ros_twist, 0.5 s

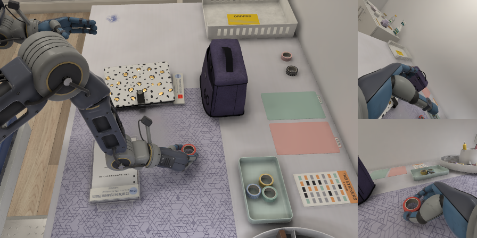R 732 170 26, 47 65 -59, 81 -59 0, 24, tips 13 12 104, 13 61 105, 5 37 59, -8 34 53. L 449 394 290, 82 -57 11, -58 -79 20, 81, tips 13 10 103, 18 -89 104, 3 -89 105, -11 -90 102. Camera 682 -441 862, 3 66 -75, 100 -4 0

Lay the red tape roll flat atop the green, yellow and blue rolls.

right_twist: {linear: {x: 0.133, y: -0.097, z: 0.100}, angular: {x: 0.00, y: 0.00, z: -0.22}}
right_gripper: {position: 0.009}
right_thumb: {thumb_x: 0.000, thumb_y: 0.001, thumb_z: 0.002}
right_index: {index_x: 0.000, index_y: 0.000, index_z: 0.000}
right_middle: {middle_x: 0.000, middle_y: 0.000, middle_z: -0.006}
right_ring: {ring_x: 0.000, ring_y: 0.000, ring_z: -0.007}
left_twist: {linear: {x: 0.000, y: 0.000, z: 0.000}, angular: {x: 0.00, y: 0.00, z: 0.00}}
left_gripper: {position: 0.081}
left_thumb: {thumb_x: 0.000, thumb_y: 0.000, thumb_z: 0.000}
left_index: {index_x: 0.000, index_y: 0.000, index_z: 0.000}
left_middle: {middle_x: 0.000, middle_y: 0.000, middle_z: 0.000}
left_ring: {ring_x: 0.000, ring_y: 0.000, ring_z: 0.000}
